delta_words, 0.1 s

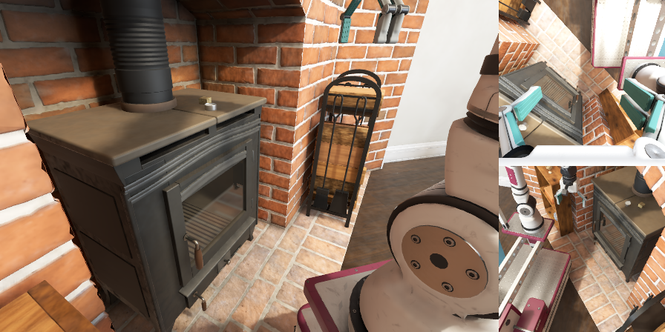R 232 3 564, 0 100 0, 25 0 -97, 120. Camera 930, 0 46 89, 100 -1 0

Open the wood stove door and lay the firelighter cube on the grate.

R right 0
